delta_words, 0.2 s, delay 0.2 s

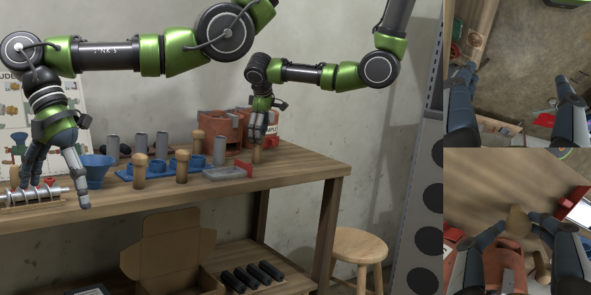R 149 368 1506, -1 100 -2, -42 -3 -91, 35, tips 0 -26 145, 12 25 146, -12 26 147. L -270 320 807, 0 100 0, 84 0 -55, 126, tips 0 75 145, 12 -74 147, -12 -74 147. Base. Camera 457, 2 26 96, 100 -8 0

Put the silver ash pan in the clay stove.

R right 26 up 18 away 22 tipright 1 close 15t500514496i500489497m500487497 L right 0 B500500500
